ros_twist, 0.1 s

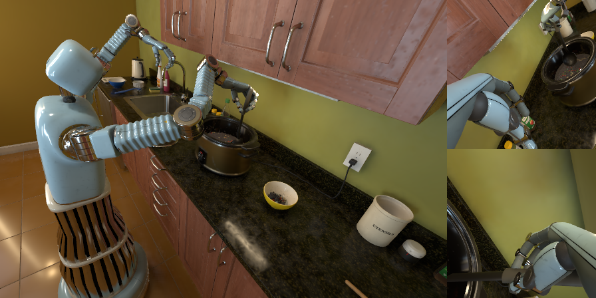R 672 -245 343, -7 -49 -87, 98 -19 3, 11, tips 17 74 126, 25 105 127, 6 98 125, -11 96 122, -26 101 105. L 529 311 419, 0 0 -100, -71 71 0, 46, tips 16 -58 127, 25 -120 127, 6 -121 127, -11 -121 123, -27 -124 106. Camera 25 -849 652, 58 63 -52, 78 -61 13

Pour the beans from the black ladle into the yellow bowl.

right_twist: {linear: {x: 0.031, y: 0.127, z: -0.005}, angular: {x: -0.69, y: 0.05, z: 0.06}}
right_gripper: {position: 0.000}
right_thumb: {thumb_x: 0.000, thumb_y: 0.000, thumb_z: 0.000}
right_index: {index_x: 0.000, index_y: 0.000, index_z: 0.000}
right_middle: {middle_x: 0.000, middle_y: 0.000, middle_z: 0.000}
right_ring: {ring_x: 0.000, ring_y: 0.000, ring_z: 0.000}
right_little: {little_x: 0.000, little_y: 0.000, little_z: 0.000}
left_twist: {linear: {x: 0.000, y: 0.000, z: 0.000}, angular: {x: 0.00, y: 0.00, z: 0.00}}
left_gripper: {position: 0.046}
left_thumb: {thumb_x: 0.000, thumb_y: 0.000, thumb_z: 0.000}
left_index: {index_x: 0.000, index_y: 0.000, index_z: 0.000}
left_middle: {middle_x: 0.000, middle_y: 0.000, middle_z: 0.000}
left_ring: {ring_x: 0.000, ring_y: 0.000, ring_z: 0.000}
left_little: {little_x: 0.000, little_y: 0.000, little_z: 0.000}
